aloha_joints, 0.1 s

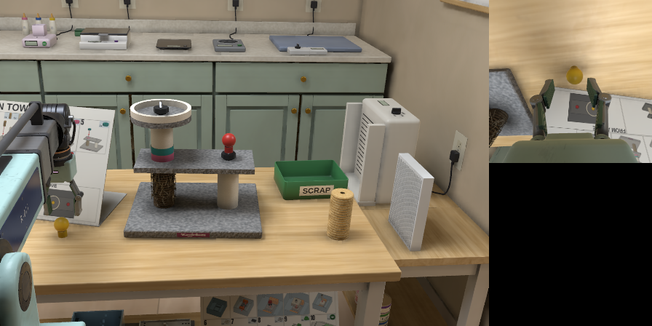R joints -2 89 88 89 0 -89 6, 687 26 794, 0 0 -100, 7 100 0, 58. Torso joints 543. Base. Camera -460 -279 1405, 91 -10 -39, -10 -99 3
[-0.042, 1.553, 0.088, 0.089, -0.002, -1.553, 0.109, 0.60, 0.543, 0.000, 0.000, 0.000]

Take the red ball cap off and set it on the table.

[0.030, 1.616, 0.084, 0.085, -0.002, -1.617, 0.038, 0.60, 0.543, 0.000, 0.000, 0.000]
